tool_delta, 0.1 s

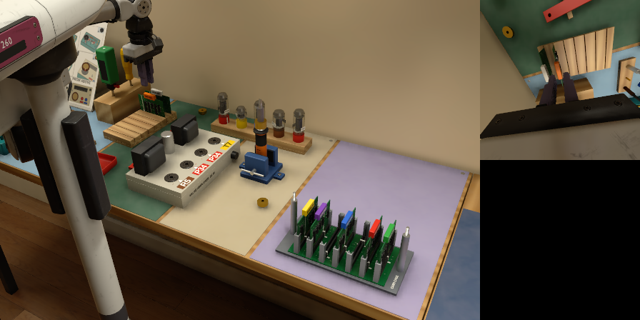R -301 611 1371, -1 100 1, -57 0 -82, 15. Base. Camera 751, -2 55 83, 100 4 0

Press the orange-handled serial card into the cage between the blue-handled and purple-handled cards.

R496498505501500499500 B500500500
